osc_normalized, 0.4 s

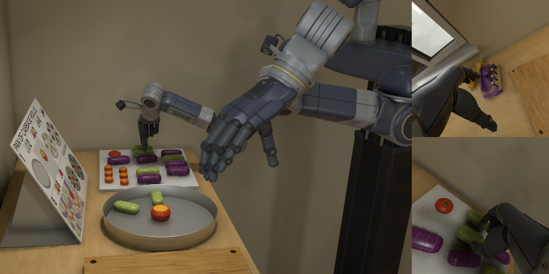R 412 -600 62, 0 0 -100, -21 -98 0, 23, tips 15 21 124, 15 73 125, 7 44 74, -10 40 66, -21 39 59. L 580 379 387, 0 0 -100, -100 0 0, 96, tips 15 12 123, 21 -106 124, 4 -106 125, -13 -107 122, -28 -104 102. Base. Camera 945 1009 675, -41 -85 -32, -91 42 5

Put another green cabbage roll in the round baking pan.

[0.001, -0.003, -0.084, 0.002, 0.001, 0.043, 0.53, 0.000, 0.000, 0.000, 0.000, 0.000, 0.000, 0.000, 0.000, 0.000, 0.000, 0.000, 0.000, 0.000, 0.000, 0.000, 0.000, 0.000, 0.000, 0.000, 0.000, 0.000, -1.00, 0.000, 0.000, 0.000, 0.000, 0.000, 0.000, 0.000, 0.000, 0.000, 0.000, 0.000, 0.000, 0.000, 0.000, 0.000, 0.000, 0.000, 0.000]
